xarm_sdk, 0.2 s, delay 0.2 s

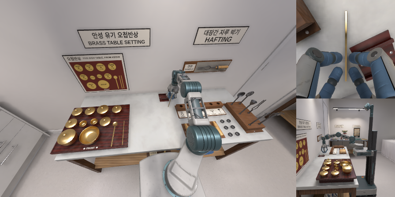R 710 -151 60, 0 0 -100, 95 30 0, 25, tips 0 -22 157, 22 0 157, 0 22 157, -22 0 158. Base. Camera 20 155 781, 69 -6 -72, -9 -100 0
arm.set_servo_cartesian([710.3, -150.7, 59.8, -179.9, -0.3, 107.4])
arm.set_gripper_position(133)
arm.move_thumb(0.0, -22.1, 157.3)
arm.move_index(21.7, 0.0, 157.3)
arm.move_middle(0.0, 22.0, 157.4)
arm.move_ring(-21.9, 0.0, 157.6)
base.move(0.0, 0.0, 0.0)

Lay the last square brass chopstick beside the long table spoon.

arm.set_servo_cartesian([713.0, -151.4, 52.2, -180.0, -0.1, 107.5])
arm.set_gripper_position(135)
arm.move_thumb(0.0, -22.4, 157.4)
arm.move_index(22.4, 0.0, 157.8)
arm.move_middle(0.0, 22.2, 156.9)
arm.move_ring(-22.2, 0.0, 158.2)
